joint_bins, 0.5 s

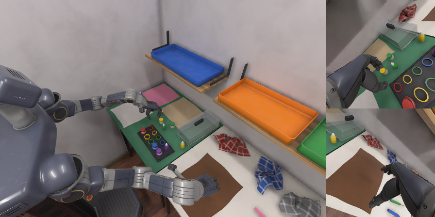R joints 10 48 42 97 -4 -109 -50, 479 -431 162, 0 0 -100, 100 0 0, 96, tips 15 -12 123, 21 106 124, 4 106 125, -13 107 122, -28 104 102. L joints 31 57 -67 92 35 -80 35, 566 94 121, -1 -1 -100, -98 20 1, 44, tips 15 -17 124, 24 -76 125, 6 -76 125, -10 -40 66, -21 -39 60. Torso joints 521. Base. Camera 233 -584 915, 37 62 -69, 82 -56 -6

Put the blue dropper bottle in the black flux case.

128 128 128 128 128 128 128 255 128 128 128 128 128 128 128 128 128 128 128 128 128 128 128 145 127 130 128 121 123 137 117 128 128 128 128 128 128 128 128 128 128 128 128 128 128 128 128 128 128 128
